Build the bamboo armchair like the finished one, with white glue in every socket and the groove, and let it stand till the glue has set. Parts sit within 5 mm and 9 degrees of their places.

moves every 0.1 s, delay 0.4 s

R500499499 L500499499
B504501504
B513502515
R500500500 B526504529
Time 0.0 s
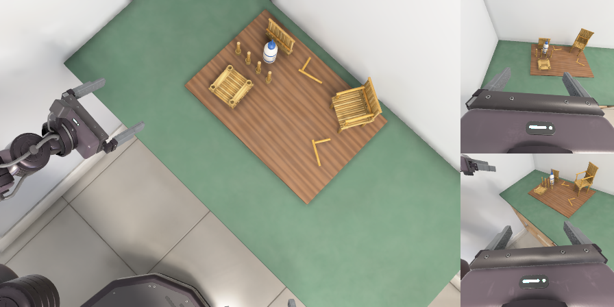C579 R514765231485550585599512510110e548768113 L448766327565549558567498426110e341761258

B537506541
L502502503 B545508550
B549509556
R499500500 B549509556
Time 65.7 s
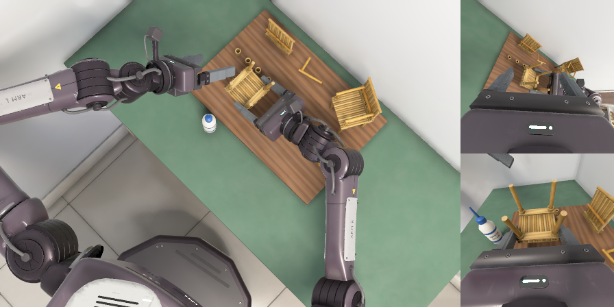C579 R518815347435524572574500567079e558804222 L498785351580549534559426469098e368748310

R522459488501506529500e480516490 L521479474465494483500
R516457491497503531500 L520480475465495485500
R510457492497501531500 L518484480470496488500
R504459492499500529500 L518490485478498491500
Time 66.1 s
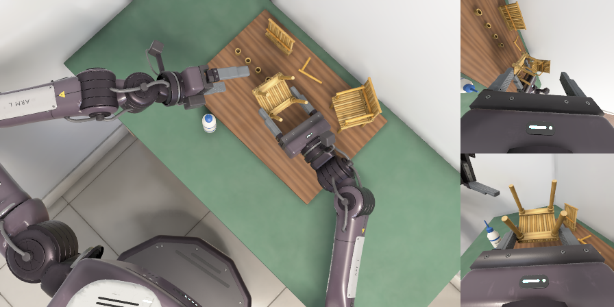C579 R530804341443497582582514556079e554812208 L506777341588540525538408514098e370748312

R495465490504501525500 L518496491487499495500
R484471487509503519500 L518501497494500498500
R480479486511504513500 L514502500
R484485489509504509500 L506501500
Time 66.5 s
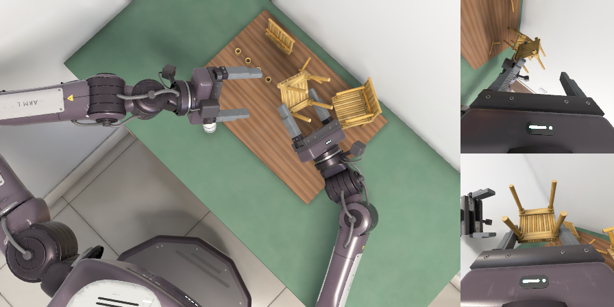C579 R537784337455473585566555552079e545818206 L516769331595530514516422561098e375748315

R490491493506503505500
hold
R499499498
hold
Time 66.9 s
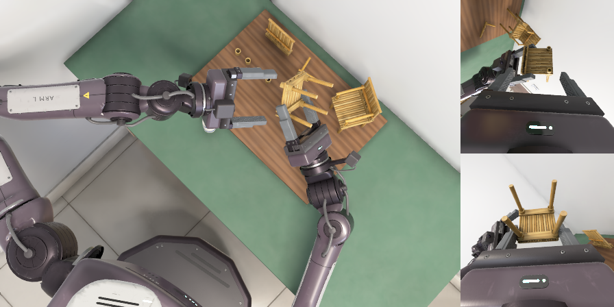C579 R530774332467453582555561557079e529824203 L522770331595529512514426565098e380748319

hold
hold
hold
R499499499 L499499498
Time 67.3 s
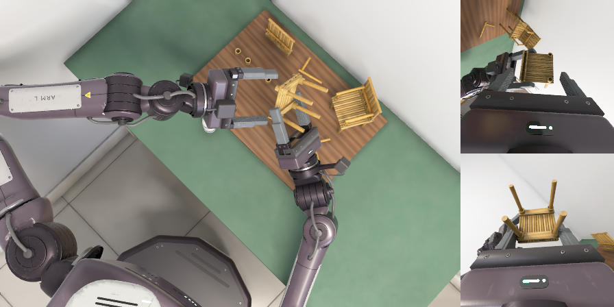C579 R529774331469451582555561557079e527825203 L522770331595529512514426565098e380748319

hold
hold
hold
L511502500e511496506
Re497500503 L521505501
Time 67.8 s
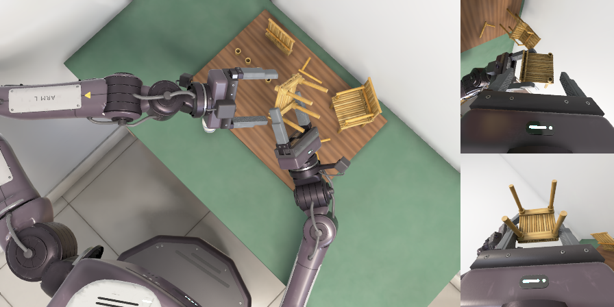C579 R528773331469451582555561557079e527825203 L521770331595529512514425565098e380748319

L525506501
R500499498 L521505500500501500500
R499500498 L512503499
L503499499
hold
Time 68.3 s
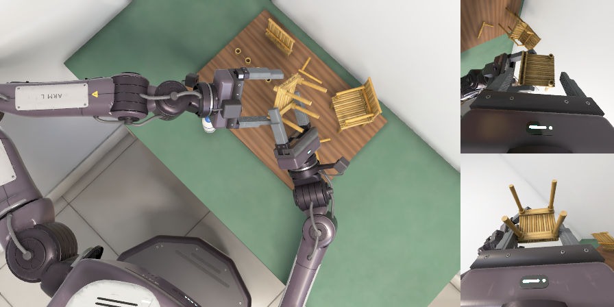C579 R528773331469451582555561557079e526825204 L527771332595528512514425565098e387746322

hold
L500499499500500500474
hold
hold
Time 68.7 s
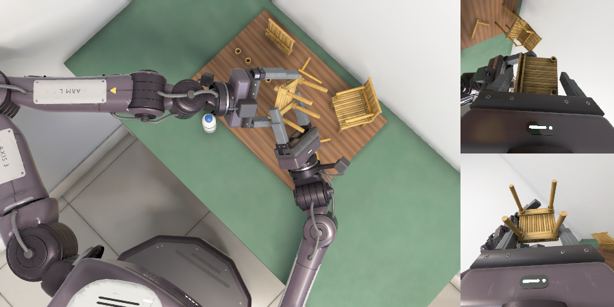C579 R528774331469451582555561557079e526825203 L532772332595529511515426565098e390747323

hold
hold
hold
hold
